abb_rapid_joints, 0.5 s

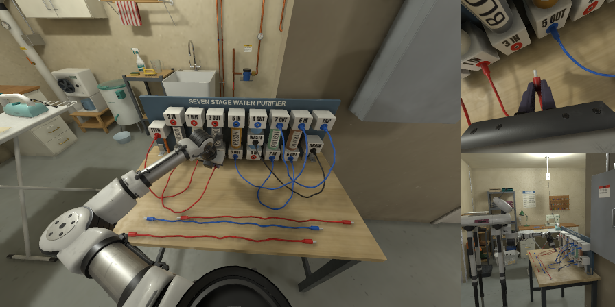R joints -73 85 84 115 -77 -75 -28, 760 95 93, 41 -11 -91, -25 -97 1, 13. Torso joints 576. Base. Camera 254 4 597, 76 3 -65, 5 -100 0
MoveAbsJ [-72.8,85.3,84.2,115.0,-76.8,-74.8,-28.4], vmax, fine, tool0;
g_MoveTo 13.0;
Set_torso [576.4];
Set_base [0.0,0.0,0.0];

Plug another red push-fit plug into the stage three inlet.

MoveAbsJ [-64.9,84.5,87.5,104.3,-69.6,-74.3,-40.0], vmax, fine, tool0;
g_MoveTo 0.3;
Set_torso [573.2];
